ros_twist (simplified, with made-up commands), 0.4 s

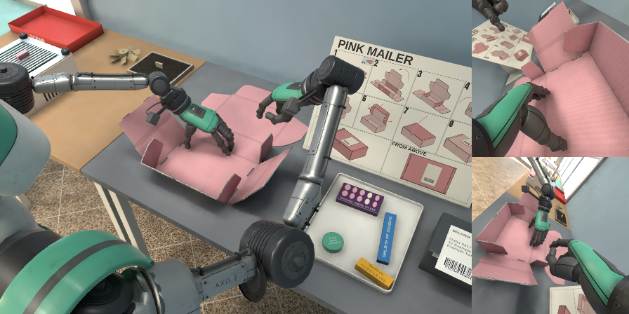R 614 -193 175, 2 6 -100, 29 96 6, 0, tips 33 78 95, 29 109 121, 5 40 64, -10 38 59, -22 37 54. L 598 24 15, 2 -2 -100, -31 95 -3, 96, tips 15 11 123, 21 -105 124, 4 -106 125, -13 -107 122, -28 -104 102. Base. Camera 2 -487 783, 57 40 -72, 53 -85 -5

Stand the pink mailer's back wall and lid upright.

right_twist: {linear: {x: 0.000, y: 0.000, z: 0.000}, angular: {x: 0.00, y: 0.00, z: 0.00}}
right_gripper: {position: 0.000}
right_thumb: {thumb_x: 0.000, thumb_y: 0.000, thumb_z: 0.000}
right_index: {index_x: 0.000, index_y: 0.000, index_z: 0.000}
right_middle: {middle_x: 0.000, middle_y: 0.000, middle_z: 0.000}
right_ring: {ring_x: 0.000, ring_y: 0.000, ring_z: 0.000}
right_little: {little_x: 0.000, little_y: 0.000, little_z: 0.000}
left_twist: {linear: {x: -0.061, y: 0.015, z: 0.000}, angular: {x: 0.00, y: 0.00, z: 0.01}}
left_gripper: {position: 0.096}
left_thumb: {thumb_x: 0.000, thumb_y: 0.000, thumb_z: 0.000}
left_index: {index_x: 0.000, index_y: 0.000, index_z: 0.000}
left_middle: {middle_x: 0.000, middle_y: 0.000, middle_z: 0.000}
left_ring: {ring_x: 0.000, ring_y: 0.000, ring_z: 0.000}
left_little: {little_x: 0.000, little_y: 0.000, little_z: 0.000}
cmd_vel: {linear: {x: 0.065, y: -0.012}, angular: {z: -0.009}}
